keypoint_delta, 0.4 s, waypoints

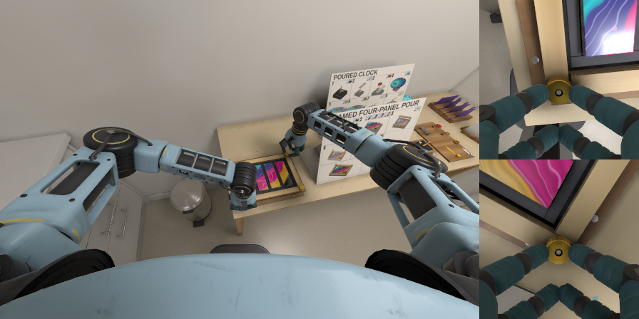R 232 604 433, 0 100 -1, -68 1 74, 14, tips 19 -16 131, 19 15 131, -19 6 128, -19 -6 128. L 12 604 184, 1 100 -1, 100 -1 10, 15, tips 18 15 130, 19 -16 131, -19 -6 127, -19 6 128. Base. Head 0 57. Camera 647, 0 84 54, 100 0 0

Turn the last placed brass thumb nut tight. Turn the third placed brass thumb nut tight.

R503501481470500506530500494t500511496i500484493m500494497r500506497 L484500509476499480522499520t500492497i500517493m500506497r500494497 B500500500 E501500
